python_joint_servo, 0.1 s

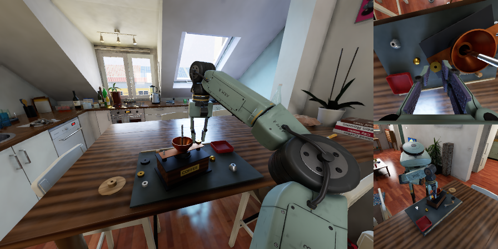R joints 36 123 -69 73 -61 115 -147, 714 79 136, 2 3 -100, -28 96 2, 27. Torso joints 599. Base. Head 13 19. Camera 247 21 352, 92 21 -32, 22 -97 0
arm.servo_j([0.634, 2.148, -1.203, 1.270, -1.062, 2.000, -2.559])
arm.gripper.move(0.027)
torso.move(0.599)
base.move(0.000, 0.000, 0.000)
head.move(0.226, 0.331)

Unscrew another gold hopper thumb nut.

arm.servo_j([0.649, 2.162, -1.222, 1.273, -1.054, 1.979, -2.152])
arm.gripper.move(0.038)
torso.move(0.600)
